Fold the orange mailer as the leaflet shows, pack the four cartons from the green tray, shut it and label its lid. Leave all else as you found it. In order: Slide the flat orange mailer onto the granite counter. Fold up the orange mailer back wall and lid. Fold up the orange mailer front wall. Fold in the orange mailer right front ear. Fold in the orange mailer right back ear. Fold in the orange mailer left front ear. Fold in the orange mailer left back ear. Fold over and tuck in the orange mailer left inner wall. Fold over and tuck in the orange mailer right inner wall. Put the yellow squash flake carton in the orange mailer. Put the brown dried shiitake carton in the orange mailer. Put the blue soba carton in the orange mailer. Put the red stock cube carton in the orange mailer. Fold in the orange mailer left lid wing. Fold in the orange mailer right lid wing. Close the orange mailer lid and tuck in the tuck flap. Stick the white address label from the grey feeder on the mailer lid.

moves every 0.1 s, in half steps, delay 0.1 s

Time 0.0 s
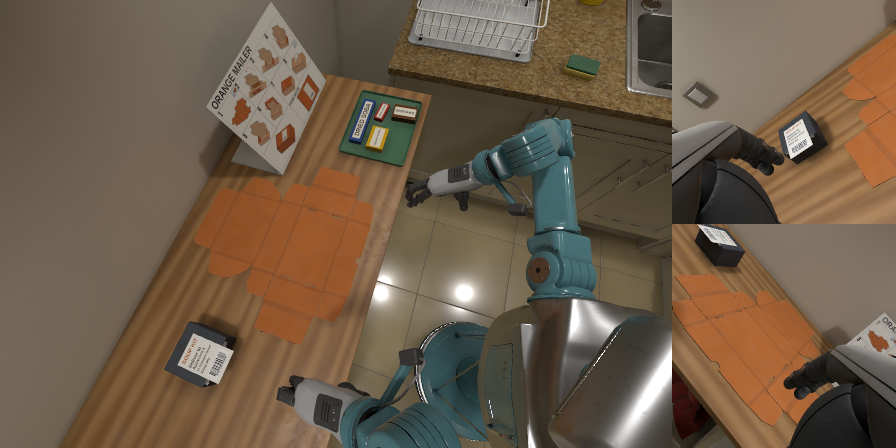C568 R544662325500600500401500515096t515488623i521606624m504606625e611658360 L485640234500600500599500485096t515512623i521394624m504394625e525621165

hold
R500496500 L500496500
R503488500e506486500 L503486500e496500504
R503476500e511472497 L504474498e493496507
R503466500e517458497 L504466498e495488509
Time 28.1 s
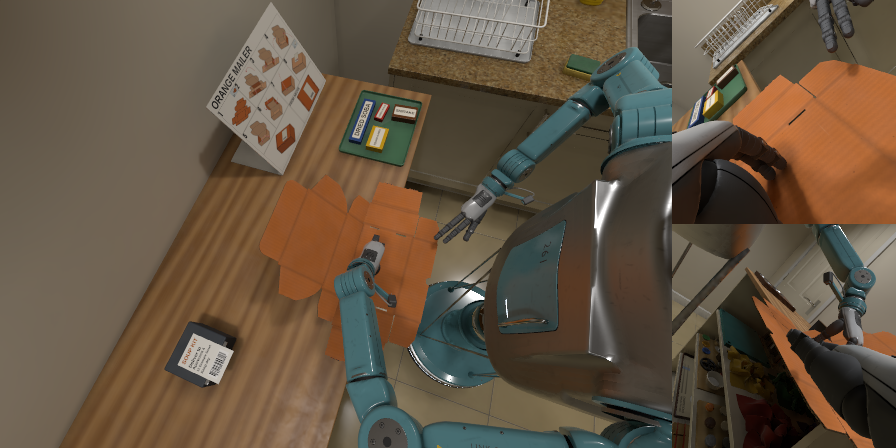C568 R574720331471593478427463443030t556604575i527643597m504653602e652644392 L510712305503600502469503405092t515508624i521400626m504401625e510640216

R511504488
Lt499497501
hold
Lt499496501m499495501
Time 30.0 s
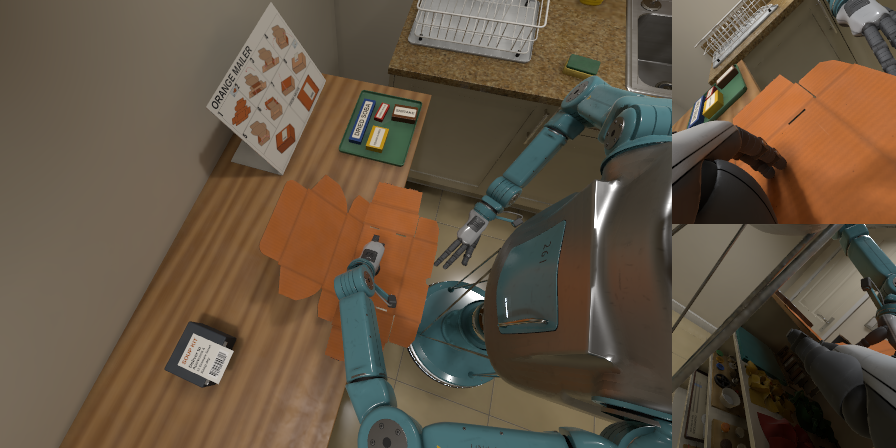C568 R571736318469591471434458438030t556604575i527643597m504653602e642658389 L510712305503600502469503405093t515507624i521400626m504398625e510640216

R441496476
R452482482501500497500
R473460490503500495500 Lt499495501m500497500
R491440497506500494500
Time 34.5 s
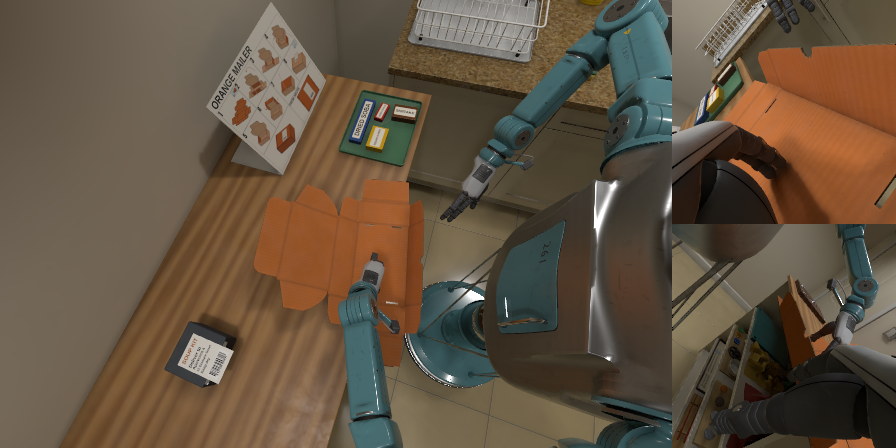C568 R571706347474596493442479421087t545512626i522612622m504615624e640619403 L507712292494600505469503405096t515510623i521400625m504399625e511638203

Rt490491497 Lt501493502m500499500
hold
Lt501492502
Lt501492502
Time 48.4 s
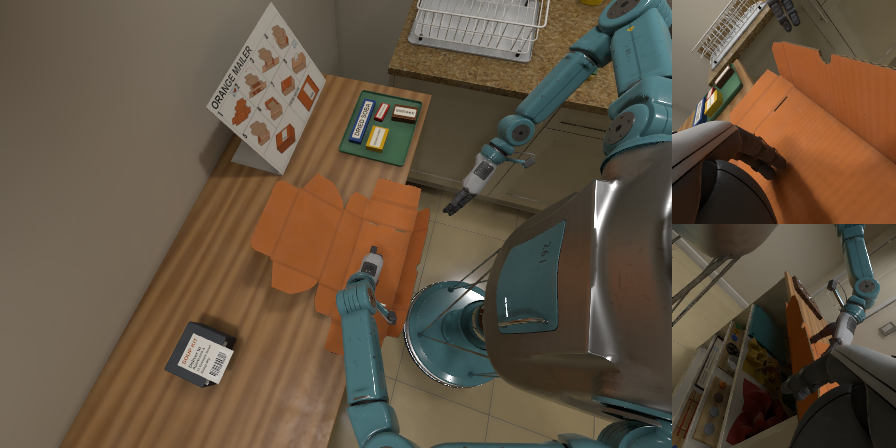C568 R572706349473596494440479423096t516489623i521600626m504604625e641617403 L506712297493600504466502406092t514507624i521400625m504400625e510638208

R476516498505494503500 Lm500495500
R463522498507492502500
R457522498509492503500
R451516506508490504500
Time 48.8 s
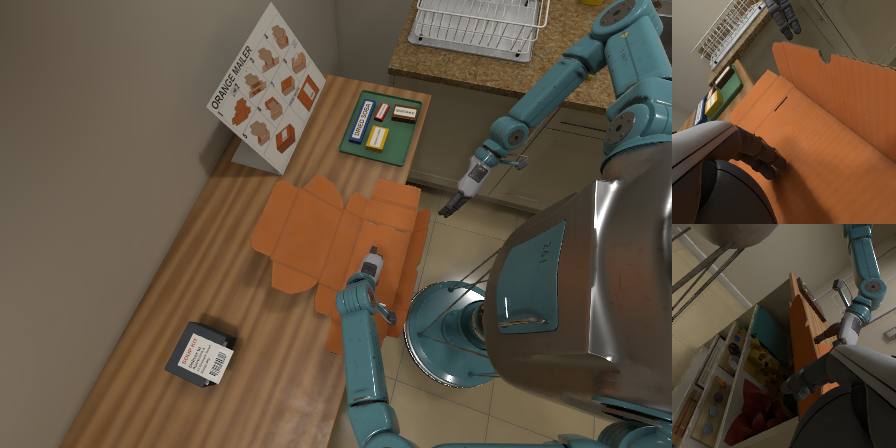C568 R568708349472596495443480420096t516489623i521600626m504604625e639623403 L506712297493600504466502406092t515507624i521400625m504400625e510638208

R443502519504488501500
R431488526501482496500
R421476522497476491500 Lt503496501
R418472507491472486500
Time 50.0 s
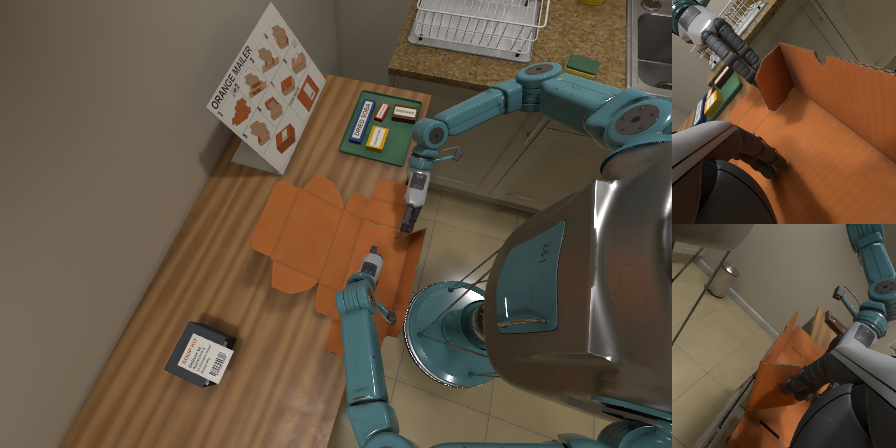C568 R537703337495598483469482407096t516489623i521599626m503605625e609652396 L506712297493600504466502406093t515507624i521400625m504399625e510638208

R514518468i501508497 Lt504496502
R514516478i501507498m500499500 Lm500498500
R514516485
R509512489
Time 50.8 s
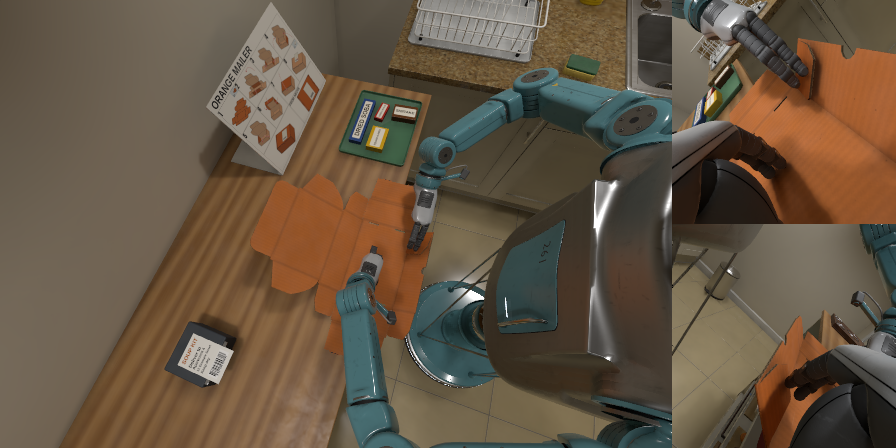C568 R541708329494598483469482407096t516489623i521608623m504604625e610654394 L506712297493600504466502406092t515507625i521400625m504399625e510638208

R478480579i500498501
R482492591504500499500i500497501
R477502601508500497500 Lt503496500
R466506604509502495500 Lm500498501
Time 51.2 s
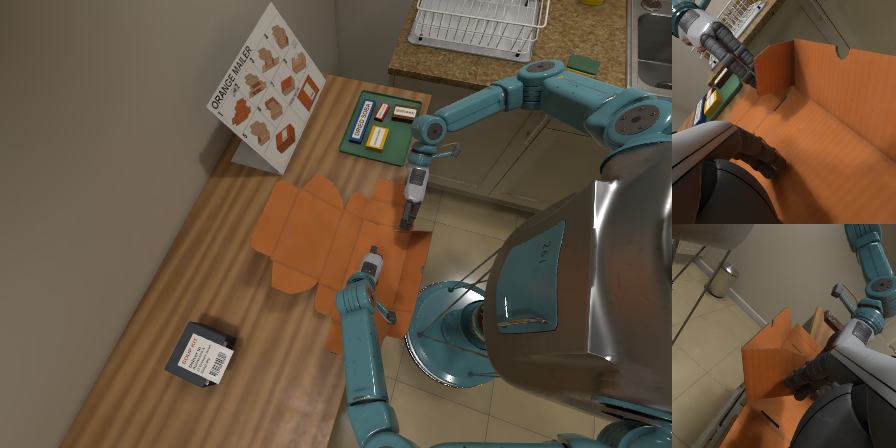C568 R536703344495599484469483406096t516489623i522606624m504604625e610650397 L506712297493600504466501406092t515507625i521400625m504399625e510638208

R456508601510508492500
R443504595510516486500
R431502591511526482500
R416502577509534478500
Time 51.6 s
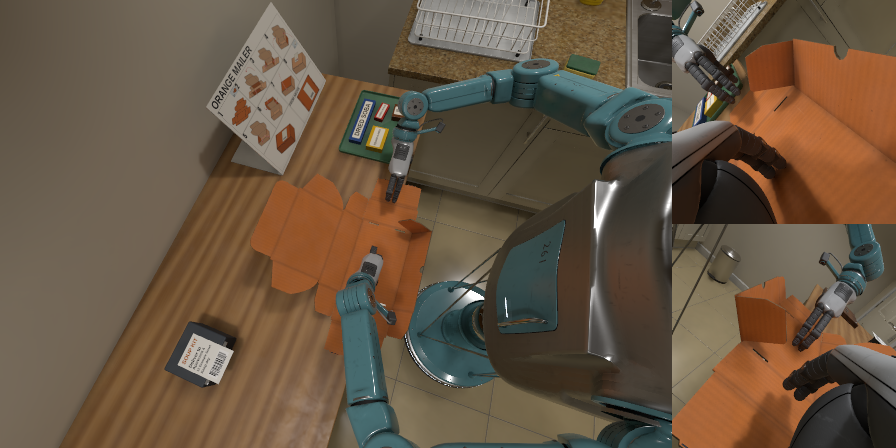C568 R528704365500599490463491408096t516489623i522604625m504604625e603649396 L506712297493600504466502406093t515507624i521400625m504399625e510638208

R403506558506538479500 Lm499499501
R406512528502532482500 Lt503495502
R422524495502520487500
R446534465500506494500 Lm500499500
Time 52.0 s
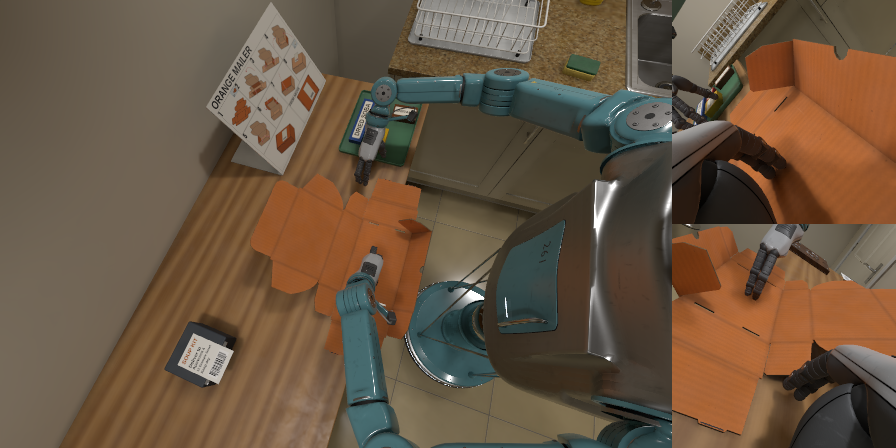C568 R510705378512599491442500419096t516489623i522604625m504604625e583647388 L506712297493600505466502406093t515507624i521400625m504399626e510638208

R471538446498492501500
R499522454497484505500e499510492 Lt503495501
R525492475494482508500
R540468487492480513500
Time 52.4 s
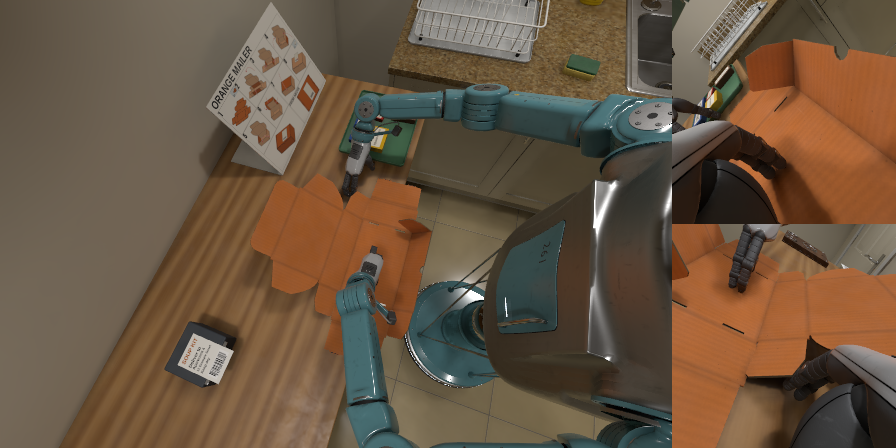C568 R504711369514598490444500417096t516489623i521604625m504604625e575649381 L506712297493600504466502406092t515507624i521400625m504399625e510638208

R537460479492474520500
R524460464493472523500
R510468448494472521500
R497478440498480520500i500501500 Lt503494501
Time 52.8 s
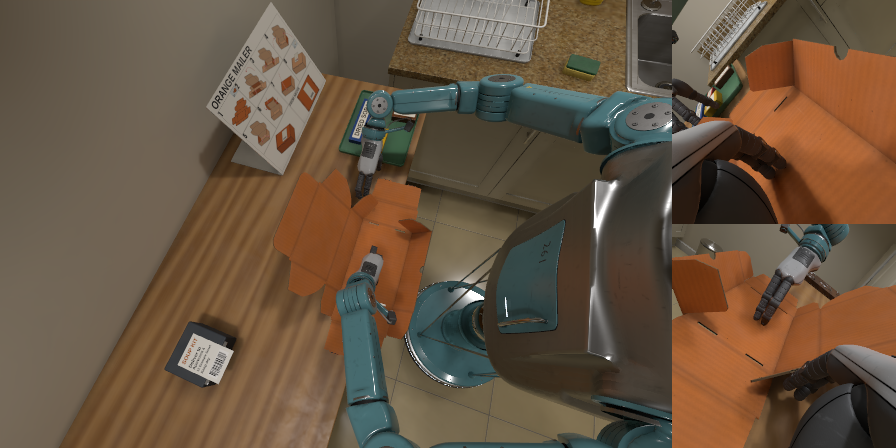C568 R510704364503599487460490409096t516489623i521604625m504604625e585650388 L506712297493600504466502406093t515507624i521400625m504399625e510638208

R485488436501492516500
R475500439502498512500
R466512444502500506500m501502500 Lt503494502
R463520451502500499500
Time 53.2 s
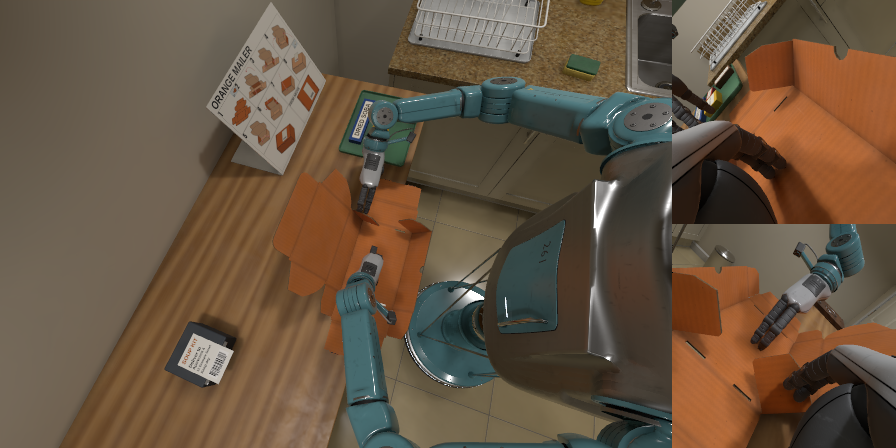C568 R508701352493599488469486406096t516489623i521605625m504602625e585652387 L506712297493600504466502406093t515507624i521400625m504399625e510638208

R462528462506500498500m500504500
R466532474506500498500
R473534484506500498500
R483526493
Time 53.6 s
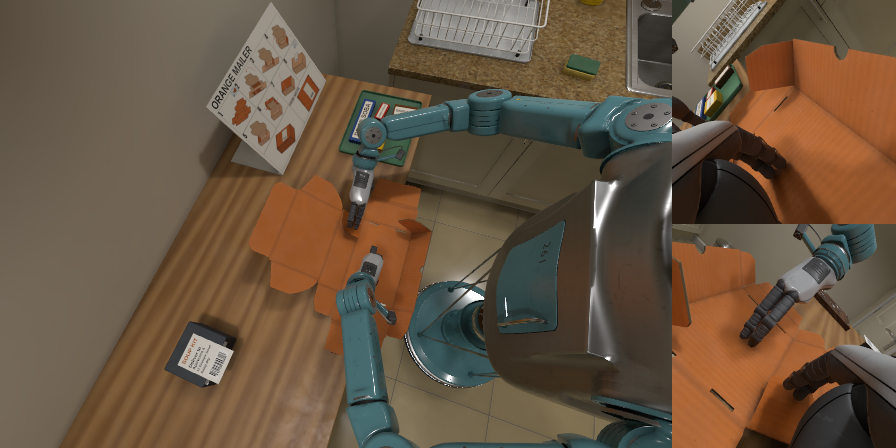C568 R500706343493599490469489406096t516489623i521605625m504605625e577654380 L506712297493600504466502406092t515507625i521400625m504399625e510638208

R493514498
R507492508
R528466520494502502500e534488539
R545456540492502503500 Lt503495501
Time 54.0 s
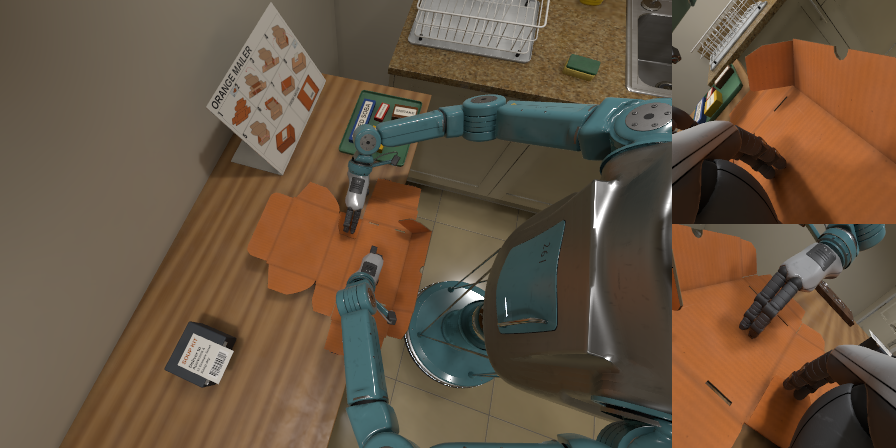C568 R499708342494599492469490405096t516489623i521605625m504606625e576654378 L506712297493600504466502406092t515507625i521400625m504399625e510638208

R555466557494500500500
R568480557m500499500
R585492545497498497500 Lm500500501
R580488524498498494500t499509501i500495501m500495500 Lt503494501
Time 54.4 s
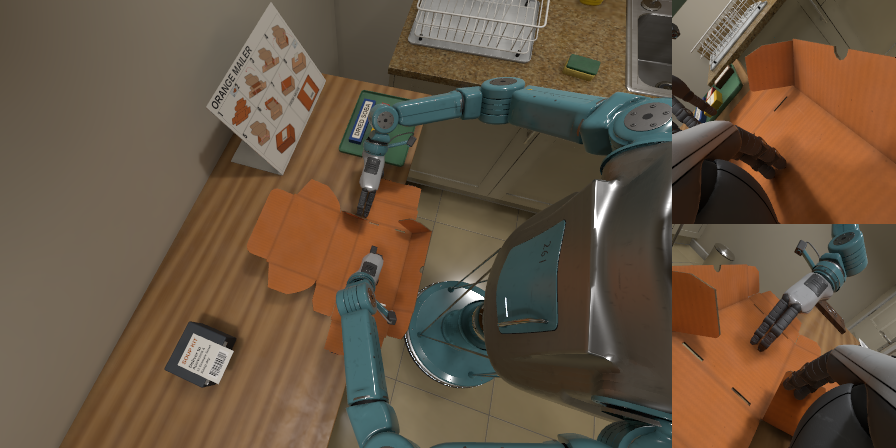C568 R510701352493599488469486406096t516489623i521605625m504606625e588651389 L506712297493600504466502406092t515507624i521400625m504399625e510638208

R554470499500500494500t499514501i500489501m500490500
R510450473504500492500t500514500i500487500m500488500
R466442456507498489500t500511500i500490500m500488500 Lt503494501
R432446449508496485500t500512500i500490500m500488500
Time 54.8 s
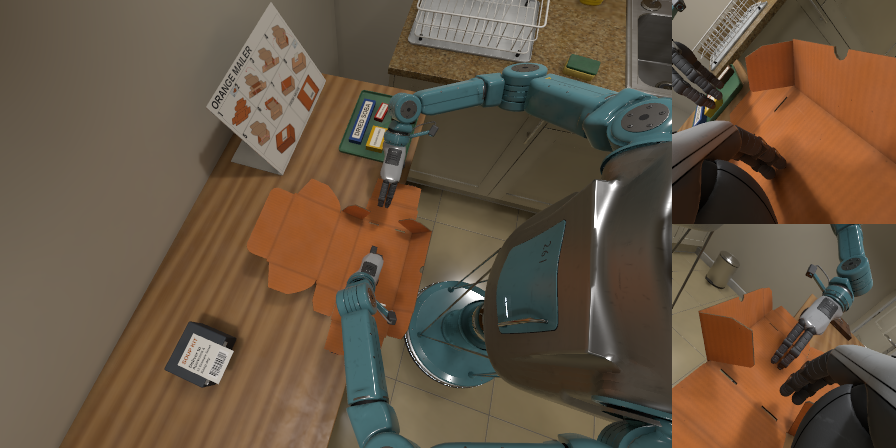C568 R522695353496599488468488406078t515502625i521593626m504596625e597649394 L506712297493600504466502406092t515507624i521400625m504400626e510638208

R409458448508496480500t500514500i500489500m500488500
R415470455508496480500t500513500i500490500m500488500
R438480466506496485500t500510500i500489500m500488500
R465488482503498491500t500501500i500497500m500499500 Lt502494501
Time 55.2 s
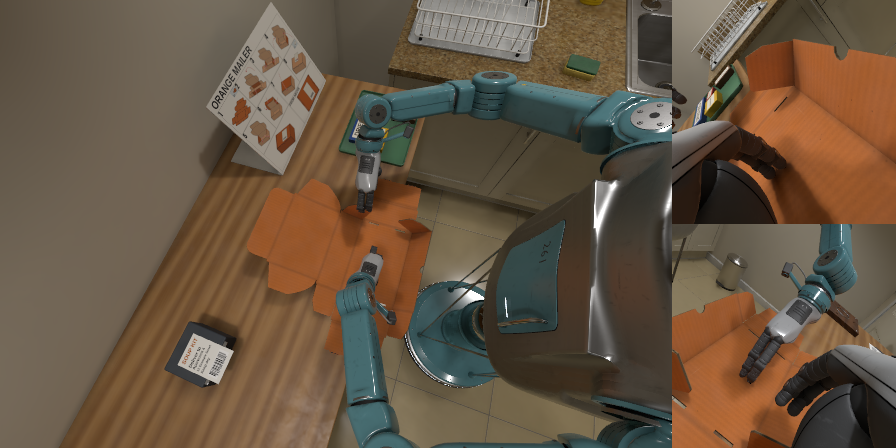C568 R506686343509599494470497405048t515517624i521580626m504581625e575644384 L506712297493600504466502406092t515507624i521400625m504399626e510638208

R485496494t501514497i500489498m500495499 Lm501500500
Rt500502500i500495500m500495500 Lm501500500
Rt501509498i500492499m500495499
Rt502521494i499484496m500491498 Lt502494502m500501500
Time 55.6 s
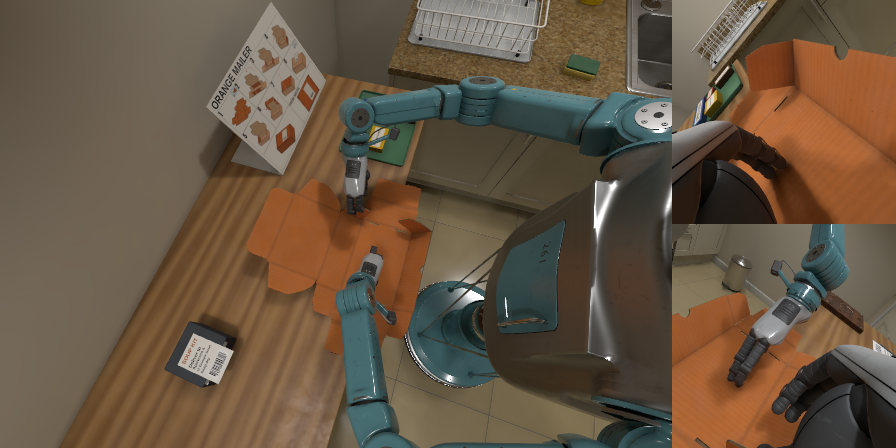C568 R502684340514599496471500404032t516526623i521571625m504575625e568642379 L506712297493600504466502406092t515507624i521400625m504399625e510638208

R498500501t499500500i500499500m500499500 L501514497m500501500
R494500500t499490502i500507501 L497514497 B498499500
R487500500i501510502 L491514497 B495498501
R483500499 L484514497m500500501 B493496502
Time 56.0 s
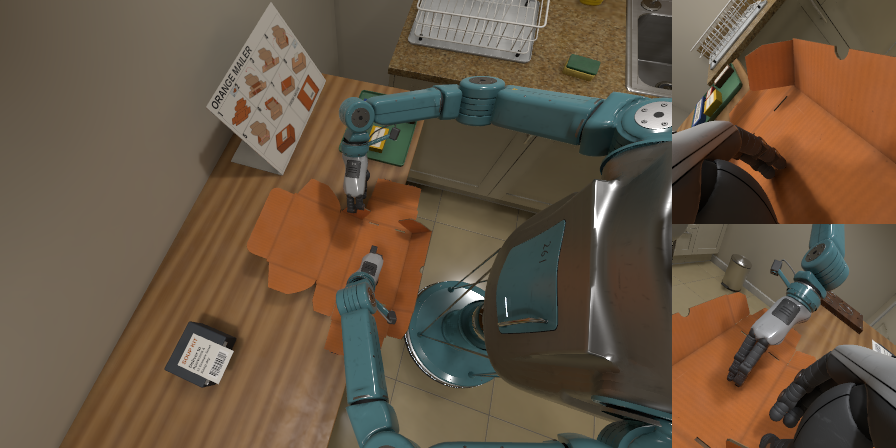C568 R502684340513599495471500404022t515531623i521566625m504569625e569642379 L506712297493600504466501406092t516507625i521400625m504399625e510638208

R480500498 L480514496 B491495502
R477502499500502500500 L475514496 B489494502
R475502500 L475514496499502498500m499501501 B488494502
R477500499 L478514497 B489494502
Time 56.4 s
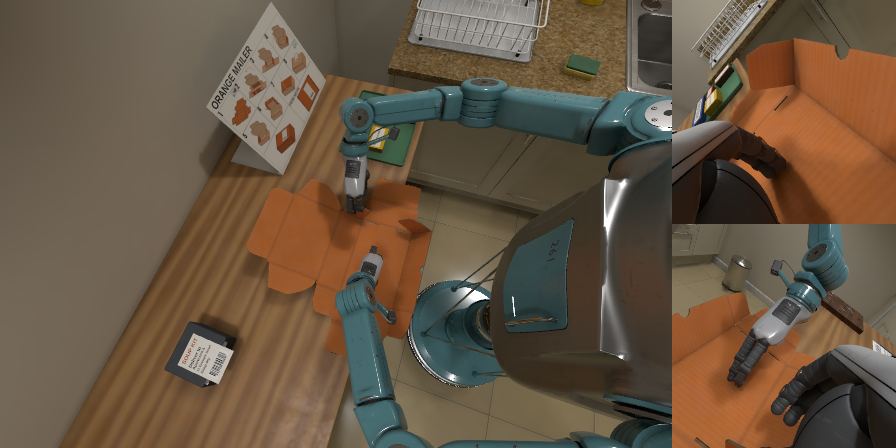C568 R502684340514599495471499404031t515524624i521570625m504570625e569641376 L506712297493600504467501406092t516506625i521400625m505399625e515639209

R480500498 L482514497t502496501 B491495502
R485502499 L489514497 B494496501
L495514497m501501501
hold
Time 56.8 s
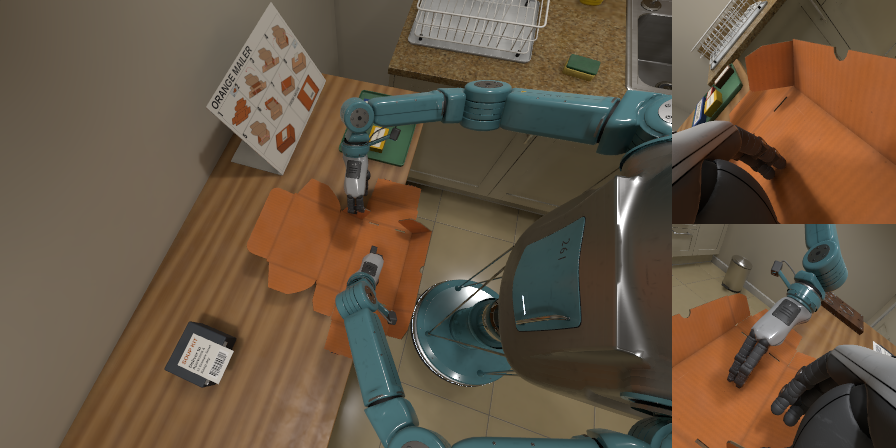C568 R503684340514599495471499404031t515524624i521570625m504570625e569639373 L506712297493600504466502406092t515506625i521400625m503399625e520640210

R496502501 Lm501501500
hold
hold
R498506501 L500502500500500500500
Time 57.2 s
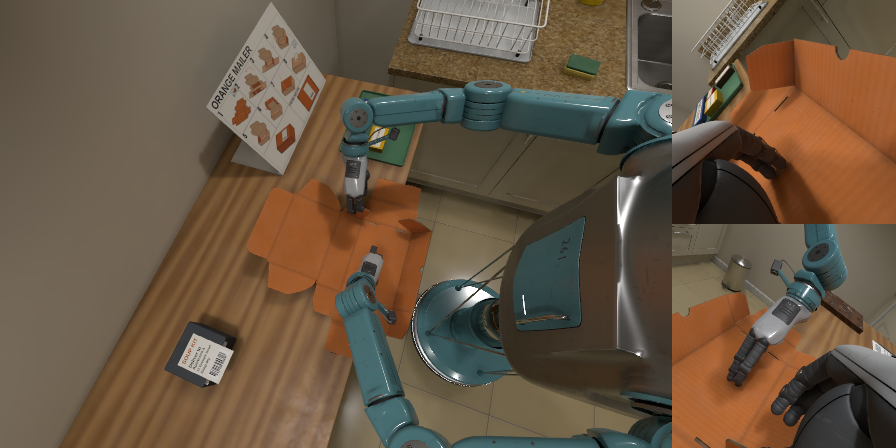C568 R502684340513599495471500404031t515524624i521570625m504570625e569639373 L506712297493600504466502406092t515507625i521400625m504400625e520640210

R498532501t500502500i500499500 L500506500t502496501
R499562503500498500500t501510498i499494499m500497499 L498512501
R503572501t500503500i500497500m500496500 L500516500t501497500m499500500
R504564499t500508498i500495499 L499520498
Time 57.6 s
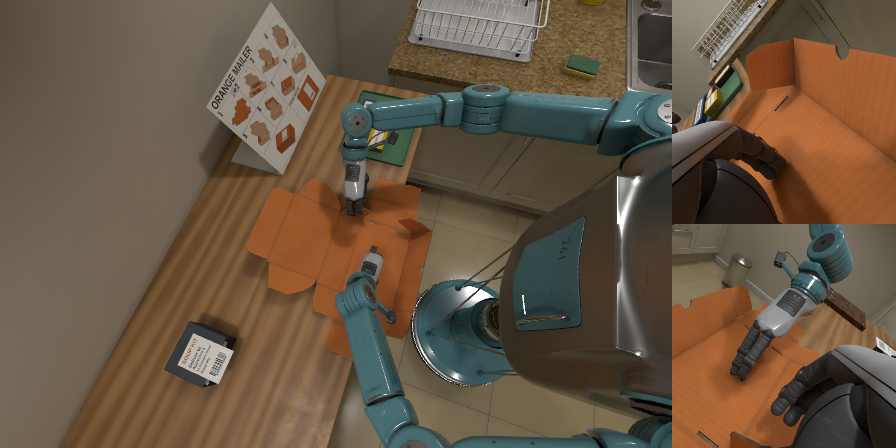C568 R502690341513599495472499404027t515527624i521568625m504570625e569641371 L506712297493600504467501406091t516506625i521400625m505401625e520640210

R501544497t499497501i500501501m500500501 Lt500496500m499499500
R500524500t500500501i500498500m500496500 Lt500495501m499498501
Ri500498500
Rt500503501i500496500m500495500 Lm499497501
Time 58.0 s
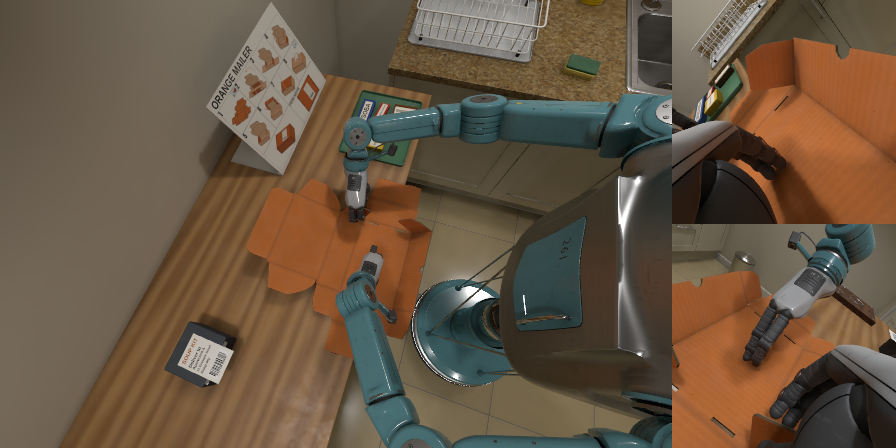C568 R503700340513599496472499404022t515529624i521566625m504566625e569645369 L506712298493600504467501406092t516508624i521400625m505401625e520640211

Rt500504500m500496500
Rt500504500i500497500m500496500 Lt499495501
R498502501t500505500i500496500m500495500
R500502500501502502500i500496500m500496500 Lt499494501m498496501
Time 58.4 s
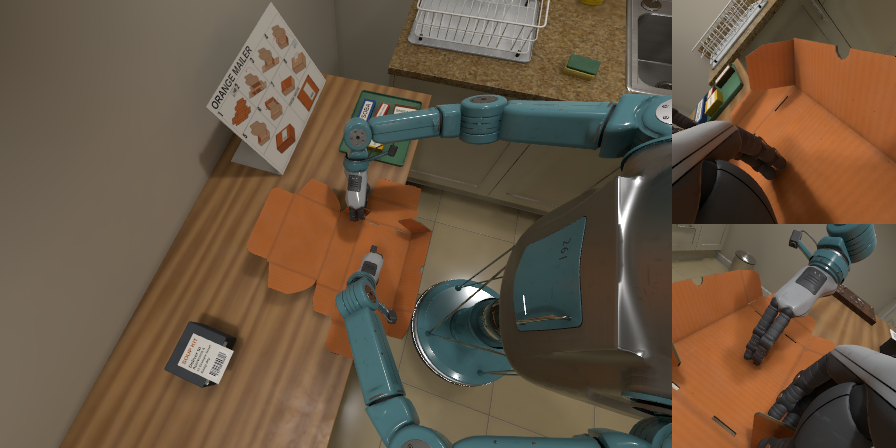C568 R503700340513599496472499404014t515532624i521562625m504560625e569645369 L506712297493600504467502406092t516507624i521400625m505401625e520640211

R508504491504510507500t500504500i500496500m500495500
R519508481507518515500t500504500i500496500m500495500
R527514474508526518500t500505500i500496500m500495500 Lm498496501
R531518471507532523500t500505500i500496500m500496500 Lt499495502
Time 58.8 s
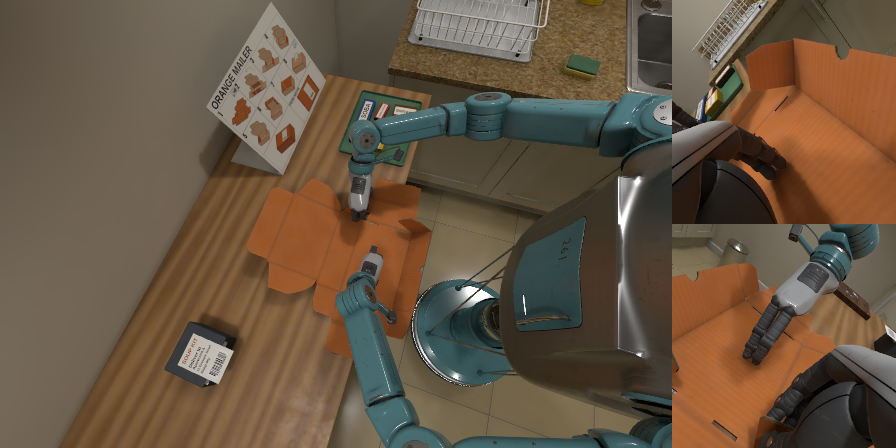C568 R505701338508600498466501406003t515537624i521557625m504555625e575649374 L506712297493600504467502406092t516507624i521400625m504401625e520640210

R526522470506538525500t500499500i500495500m500500499
R523528474504542526500t501510497i500495498m500496498e566528533 Lm499495500
R517532475500546527500t503525490i499488494m500491496 Lt499495501
R511534475499546528500t505537481i498481489m501487494
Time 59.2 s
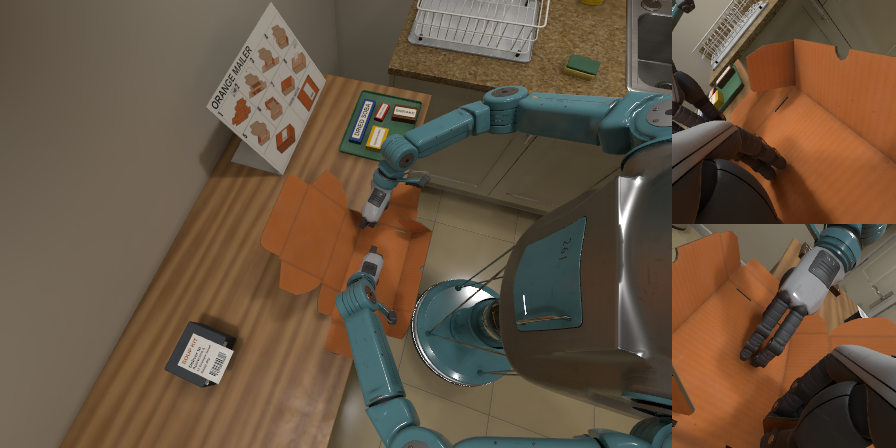C568 R510705333490599504442498418000t515538625i521552625m504554625e590655383 L506712297493600505467502406091t516506625i521400625m504400626e520640210

R506534479497540524500t506537479i498479488m501486492
R503532484498532520500t507536480i498477488m501484492 Lt498495500
R501530491t507535481
R501530496499506503500m502484492 L499516498t498495500
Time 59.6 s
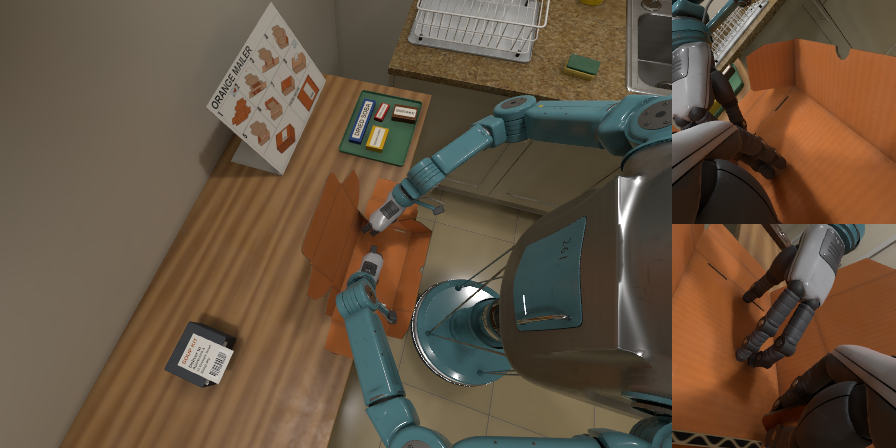C568 R511710329474596509423484438000t513542624i521553625m503554626e600665382 L506712297493600504467502406092t516507625i521400625m504399626e520640210

R498524501i499476487 L500502500t498495501
L501482496m500497500
R500520500 L505446477504494499500
L509418451506488500500t501503500m501502500
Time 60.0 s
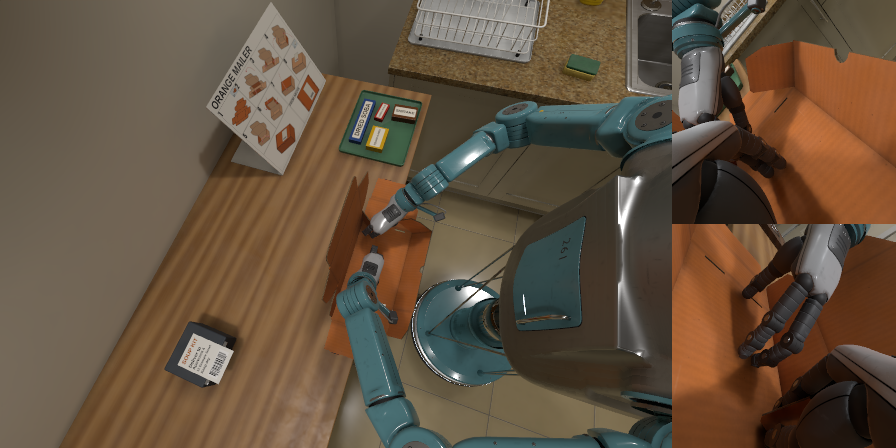C568 R511712329471595509422482440000t513542624i520554625m506554626e602667381 L507711297493600504467501406090t514503625i521400625m503396626e520639210

L517414436507486502500t501505499m501503500e508442407
L521424430507488502500t501505499i500499500e518446406
Rt508534481m499484491 L528446424508490504500
L535470415508492504500t501502500i500499500m500499500
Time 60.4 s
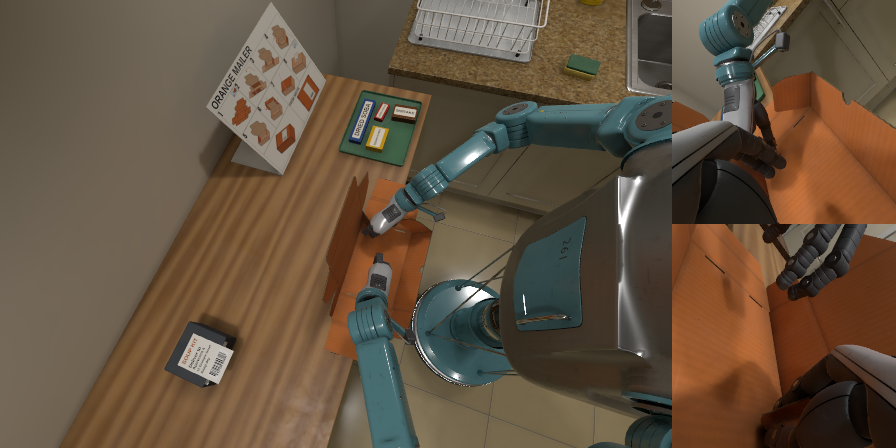C568 R511712329471595509422482440000t513542624i520554625m506554626e602666381 L510694285491599508475506403093t514506624i521399625m504398626e522629192

L543494406508492506500i500499500m500499500
L546510401508492506500t500501500i500499500
L548520400508492506500i500499500m500499500
L548528400508492504500t500501500i500499500m500498500
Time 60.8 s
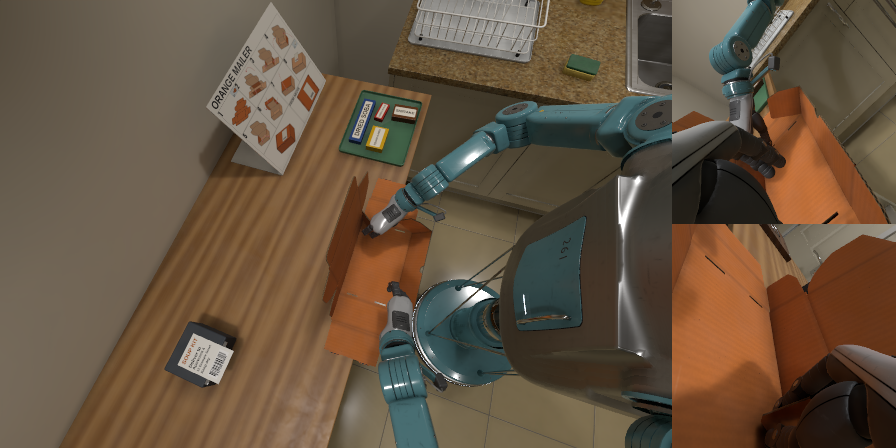C568 R511712329471595509422482440000t513543624i520554625m504554626e602666381 L519691266485598514481511402096t515509624i521398625m504398626e534626170

Rt510534481i499475486 L545540405509486501500
L543554412510482497500t500501500i500499500
L540558422509480495500t500501500
L533554433507480496500
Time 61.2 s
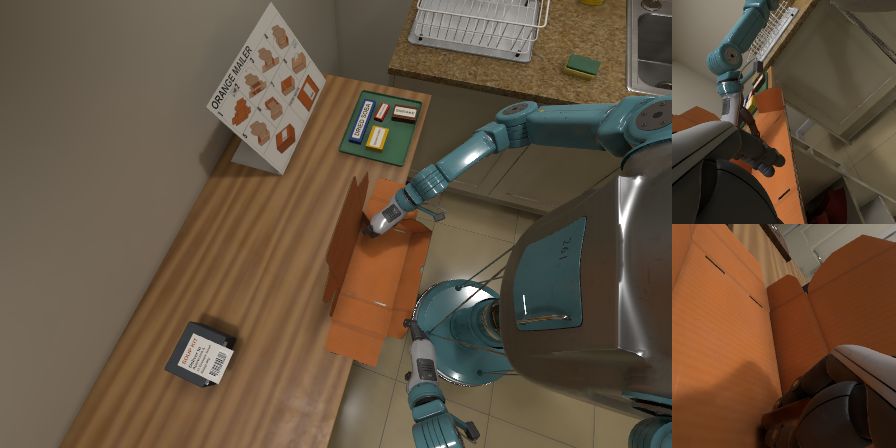C568 R511712329471595509422482440000t513542624i520554625m504554626e602666381 L529698246482597519490517402096t515510624i521397625m504396626e553624154

L518536458503488497500
L505516484
hold
hold
